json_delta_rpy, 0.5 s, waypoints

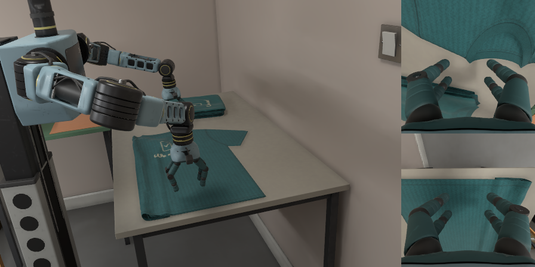R 408 -173 86, 0 0 -100, -99 -11 0, 64, tips 19 -40 131, 19 40 131, -19 40 131, -19 -40 131. L 403 474 86, 4 3 -100, -98 -20 -5, 64, tips 19 40 131, 19 -40 131, -19 -40 131, -19 40 131. Base. Camera 374 -1155 643, 8 92 -38, 99 -12 -9

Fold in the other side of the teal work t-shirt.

{"right": {"position": {"x": -0.2, "y": -0.5, "z": -1.1}, "grip": 0.58, "thumb": {"thumb_x": 0.0, "thumb_y": -0.2, "thumb_z": 0.0}, "index": {"index_x": 0.0, "index_y": 0.8, "index_z": 0.0}, "middle": {"middle_x": 0.0, "middle_y": -0.2, "middle_z": 0.0}, "ring": {"ring_x": 0.0, "ring_y": 0.2, "ring_z": 0.0}}, "left": {"position": {"x": 45.0, "y": -56.4, "z": -2.1}, "rotation": {"roll": -1.7, "pitch": 2.6, "yaw": -5.3}, "thumb": {"thumb_x": 0.0, "thumb_y": -0.6, "thumb_z": 0.0}, "index": {"index_x": 0.0, "index_y": -0.2, "index_z": 0.0}, "ring": {"ring_x": 0.0, "ring_y": 0.2, "ring_z": 0.0}}}
